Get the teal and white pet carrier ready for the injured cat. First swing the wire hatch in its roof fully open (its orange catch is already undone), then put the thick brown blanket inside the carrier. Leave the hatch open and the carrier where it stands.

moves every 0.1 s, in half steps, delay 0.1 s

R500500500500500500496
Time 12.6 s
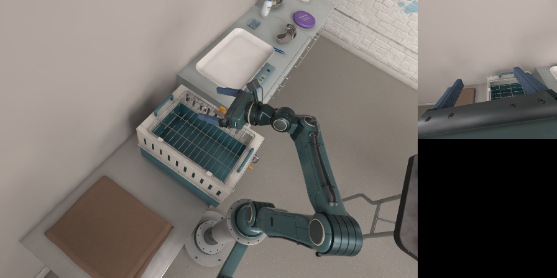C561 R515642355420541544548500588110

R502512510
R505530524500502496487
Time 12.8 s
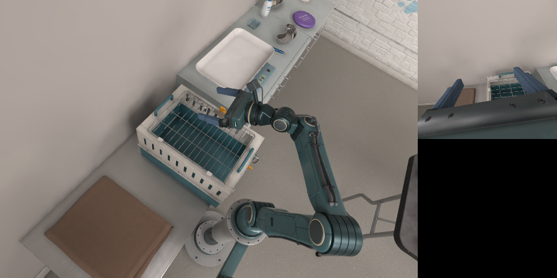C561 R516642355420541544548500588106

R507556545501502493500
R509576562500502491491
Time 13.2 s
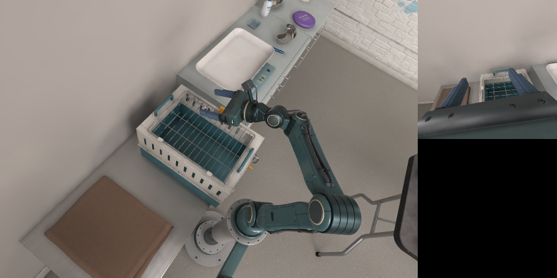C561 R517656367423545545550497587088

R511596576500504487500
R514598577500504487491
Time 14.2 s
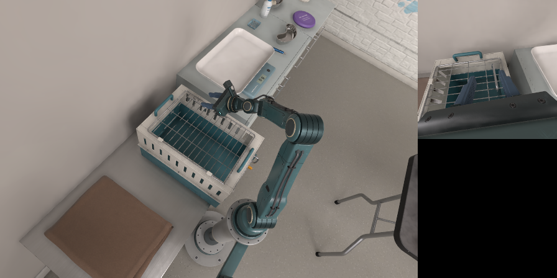C561 R523702404437560549553487584050

R505530524500502496500
R502514510
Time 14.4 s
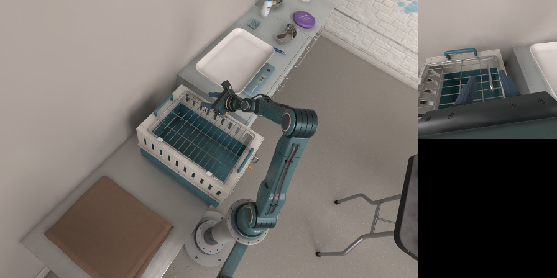C561 R523706407438561549553486584050

R501502502
hold
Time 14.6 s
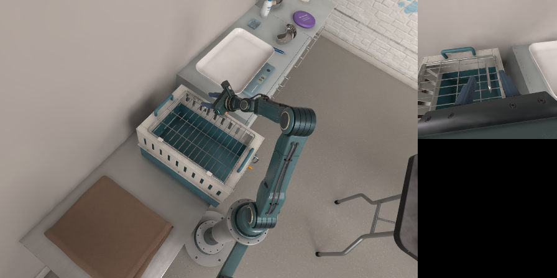C561 R524707407438561550553486583050

hold
R490516507500500500496
R477532517500500500489
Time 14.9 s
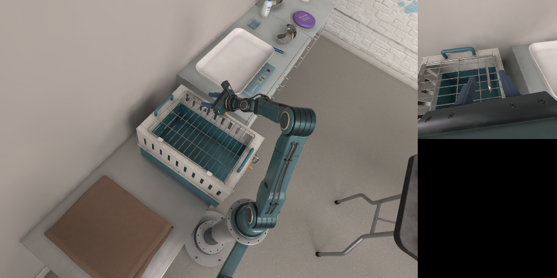C561 R523707408438561550553486583050

R466550527
R461558531500500500492
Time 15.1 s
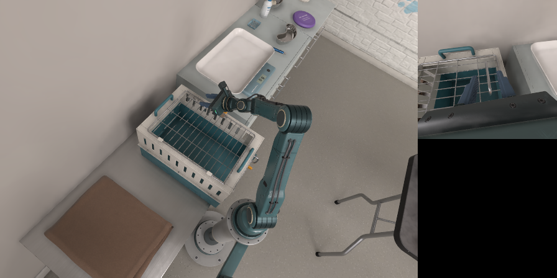C561 R520712410438561550553486583039

R460562532500502500500
R463556530
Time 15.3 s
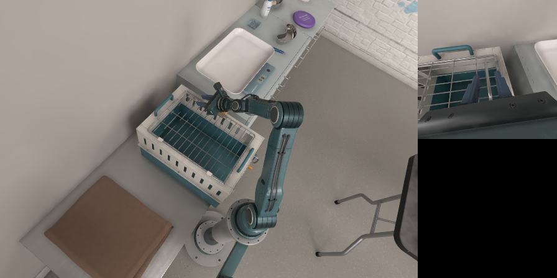C561 R516718413438561550554486583033

R471546524
R479532516
